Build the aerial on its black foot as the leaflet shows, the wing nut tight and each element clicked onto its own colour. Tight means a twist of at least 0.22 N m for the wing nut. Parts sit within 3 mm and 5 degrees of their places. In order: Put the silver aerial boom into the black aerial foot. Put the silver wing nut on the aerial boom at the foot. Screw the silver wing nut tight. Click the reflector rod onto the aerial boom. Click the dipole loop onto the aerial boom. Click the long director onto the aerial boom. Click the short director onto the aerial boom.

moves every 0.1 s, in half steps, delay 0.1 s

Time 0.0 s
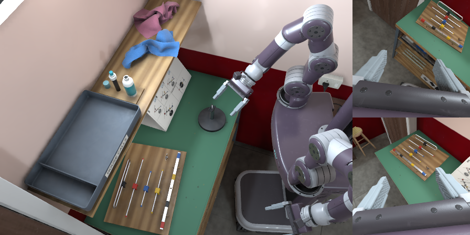C559 R523769417433558453438491578094e595676433 L558795303425567500487486598094e600687309

hold
B500501498
B499504493
L500500500 B497508486
B495512479
B494515472
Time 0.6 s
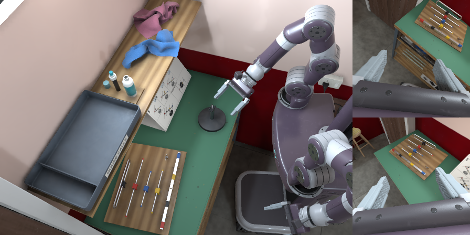C559 R525770417432558455440491580094e596676432 L556795303425567502490486598094e599687308

B493519465
R500498500 B493523458
B492527452
B490531446
B489534441
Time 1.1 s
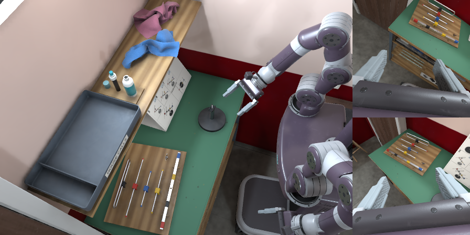C559 R533769418426558466453491588094e606676423 L548795300426567513504486599094e592687299

B489536436
B488539431
B487542425
B487543423
B487545419
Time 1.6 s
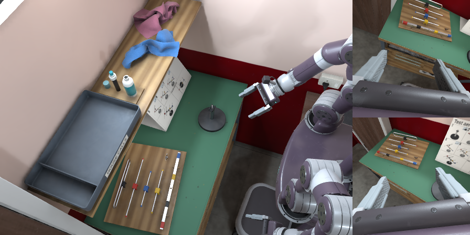C559 R546769415420558483473491596094e618676403 L535795297431567528526486596094e576687286

B486547417
B486548415
B486549413
B486550413
B485550412
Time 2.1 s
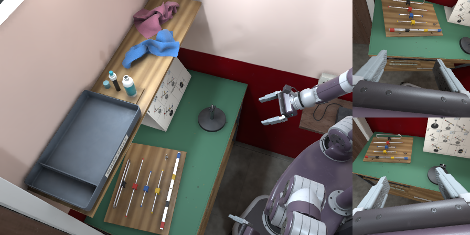C559 R562769408419558508503491600094e627676375 L516795299443566548553486584094e551687276

B485549413
B486549413
B486548415
B487547417
B487545420
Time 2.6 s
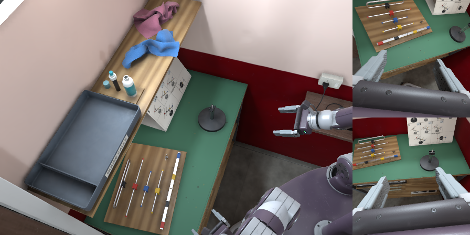C559 R577769394426558535537491593094e627676343 L495795307463566565578485560094e524687274

B487543423
B487541427
B488539432
B489536437
B490533441
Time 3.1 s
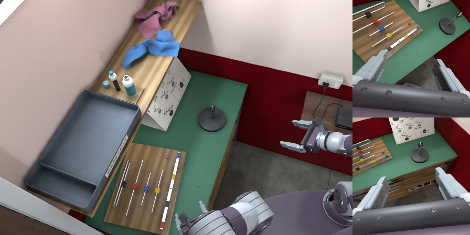C559 R583769382437558552558491581094e619676318 L483795317479566572591485539094e501687279

B490529447
B491526453
B492523459
B494519466
B495515473
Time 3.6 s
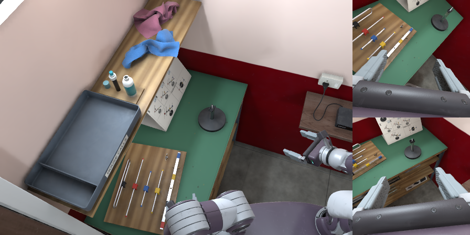C559 R587769371449558563573491568094e610676302 L476795328494567574597485521094e486687285

L503498503 B496511480
B497507487
hold
hold
hold
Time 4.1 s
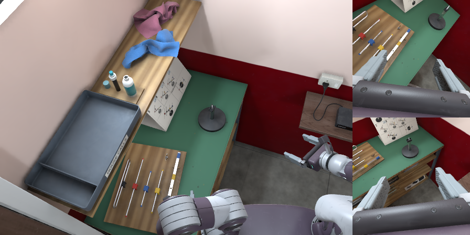C559 R587769368452558566576491564094e606676297 L474795331498567575598485516094e482687288

hold
hold
hold
L488490511496508501460
L478488524491516503460
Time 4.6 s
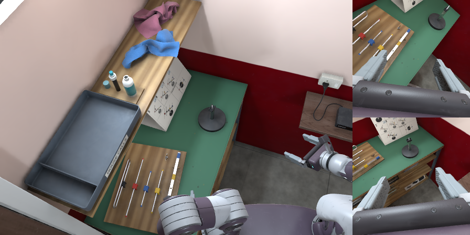C559 R587769368452558566576491564094e606676297 L474795331498567574598485515094e482687288

L465518539489522505460
L455556549486528508480
L451586550484530510500
L451606547484528512500
L457616539487524513500
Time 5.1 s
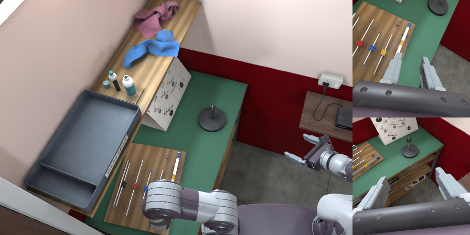C559 R588769368452558566576491564094e606676297 L465804340510575566600491496038e471693300

L467620532490520513500
L474622525493514510500
L481618518494510508500
L487604510496506507500
L493586504497504506500
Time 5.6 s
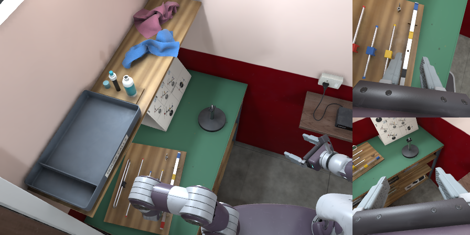C559 R587769368452558566576491564094e606676297 L456838349515581557597498478038e454720313

L497566503
L500550500499500504500
L501528499
hold
hold
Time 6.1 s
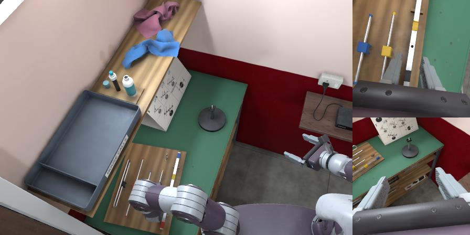C559 R587769368452558566576491564094e606676297 L455852350514582556597500476038e451735316

hold
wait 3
L501496499
hold
L503498500
hold
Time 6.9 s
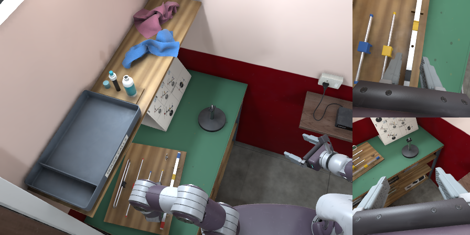C559 R587769368452558566576491564094e606676297 L455852350513582556597500477038e451735316

L503504500
L506524506
L507546513
L507556513
L506552509500500500500
L504544504
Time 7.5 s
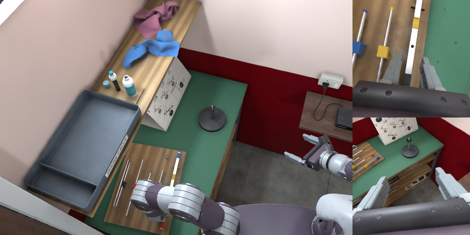C559 R587769368452558566576491564094e606676297 L456860352514582556597500476038e450743318

L503534500
L501518499
hold
hold
hold
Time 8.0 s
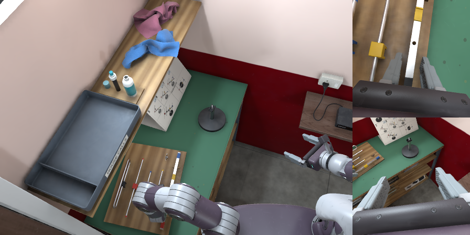C559 R587769368452558566576491564094e606676297 L457867352514582556597500477038e450751319

L503498500500500500462
hold
hold
hold
L501486501
L503462503
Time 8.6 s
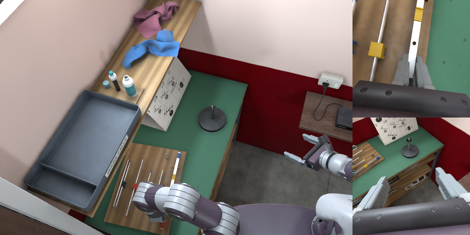C559 R587769368452558566576491564094e606676297 L457867352514582556597500477014e450751319

L508436511
L519418526500504500500
L532410544501506499500
L543408567501506499500
L552414583501508499500
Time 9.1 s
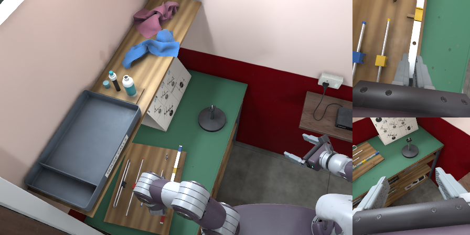C559 R587769368452558566576491564094e606676297 L460851357514582555597500475014e455734323

L559424590501510499500
L563436594503510497500
L565444602503508497500
L568452604503510497500
L569458606501510499500
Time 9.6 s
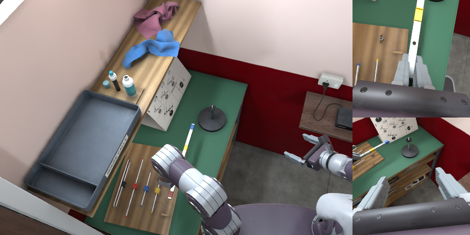C559 R587769368452558566576491564094e606676297 L474833381518582554595500469014e473718338

L569462606501510499500
L569466609501510499500
L569474609501510499500
L570478610503510500500
L570482610503510500500
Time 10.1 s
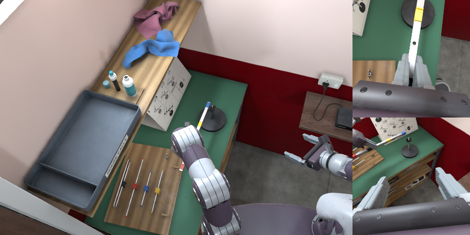C559 R587769368452558566576491564094e606676297 L490826406522583552592500461014e488714352

L570486607501510499500
L570494607501510499500
L568500604503510500500
L559506596503508500500
L548510579504506499500
